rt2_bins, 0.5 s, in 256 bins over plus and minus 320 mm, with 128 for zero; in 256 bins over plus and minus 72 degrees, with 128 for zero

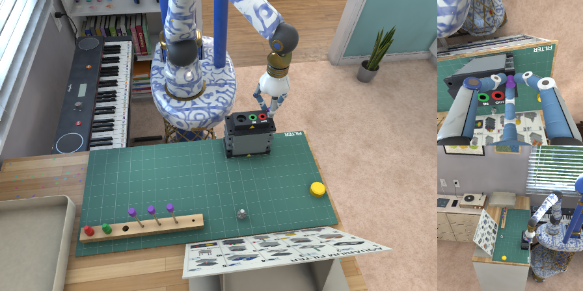R 321 260 164, 2 0 -100, 61 79 2, 16, tips 0 -16 145, 14 8 145, -14 8 145. Base. Camera 959 6 873, -59 9 -81, 12 99 2

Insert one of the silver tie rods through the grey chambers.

0 128 128 128 128 128 128 209 128 127 128 128 128 128 127 129 128 128 128 128
